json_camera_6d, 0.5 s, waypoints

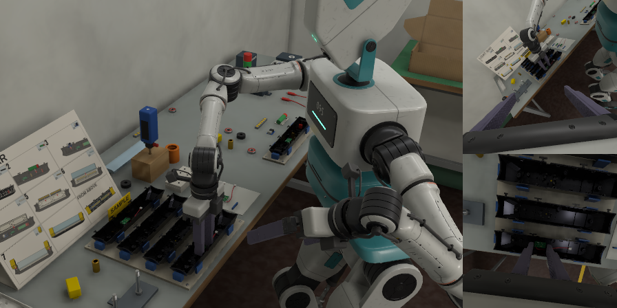R -71 236 1488, -3 85 52, 46 -45 77, 35. L 99 164 1127, -55 29 79, 83 10 54, 128. Base. Camera 1009, 3 -85 -52
{"right": {"position": [-0.071, 0.236, 1.488], "rotation": [-0.889, -0.258, 0.378, 0.456, -0.452, 0.766], "gripper": 0.035}, "left": {"position": [0.099, 0.164, 1.127], "rotation": [-0.079, -0.953, 0.292, 0.835, 0.097, 0.542], "gripper": 0.128}, "base": [0.000, 0.000, 0.000]}

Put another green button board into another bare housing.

{"right": {"position": [-0.069, 0.214, 1.481], "rotation": [-0.891, -0.255, 0.374, 0.452, -0.453, 0.768], "gripper": 0.035}, "left": {"position": [0.099, 0.164, 1.127], "rotation": [-0.079, -0.953, 0.292, 0.835, 0.097, 0.542], "gripper": 0.128}, "base": [0.000, 0.000, 0.000]}
